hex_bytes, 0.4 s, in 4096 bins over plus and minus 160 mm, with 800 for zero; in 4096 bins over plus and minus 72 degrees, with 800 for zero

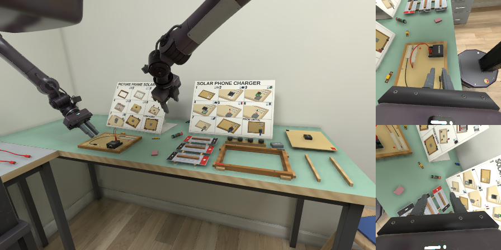R -74 150 746, 7 74 66, 58 -57 58, 57. L -446 285 808, 67 73 -15, -37 15 -92, 17. Base. Camera 356, -1 31 95, 100 4 0

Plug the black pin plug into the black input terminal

8008008008008008007AF6A982280C7BD970710D92800800800
